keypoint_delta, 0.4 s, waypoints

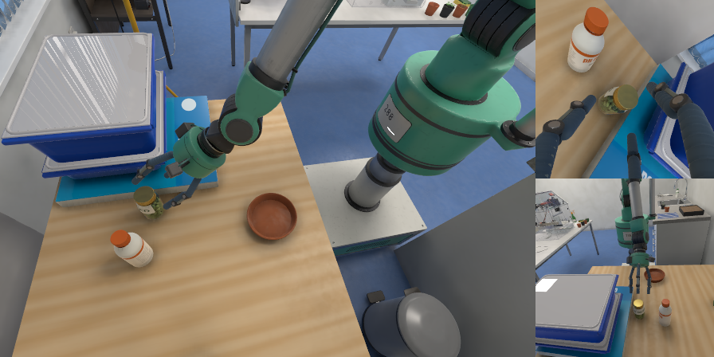R -223 556 316, -69 71 -14, -69 -71 -14, 92. Camera 690, 8 84 54, 100 -10 0

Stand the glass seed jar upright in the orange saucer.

R445559490498499500499498503
